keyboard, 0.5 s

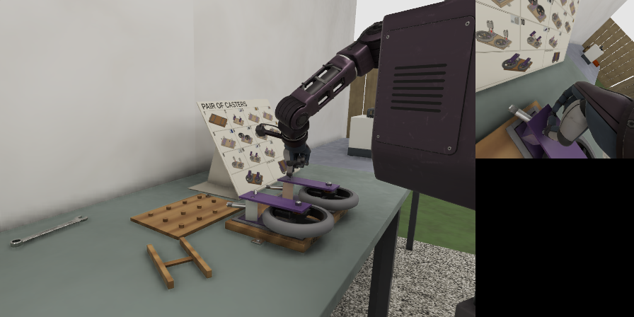R 146 229 859, 0 100 0, 33 0 95, 4, tips 14 26 91, 15 47 92, 5 38 53, -8 36 47, -18 35 43. Base. Camera 307, 0 21 98, 100 -1 0

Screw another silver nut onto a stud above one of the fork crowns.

> d1 r1 w1 x4 thumb 0 -2 1 index -1 2 1
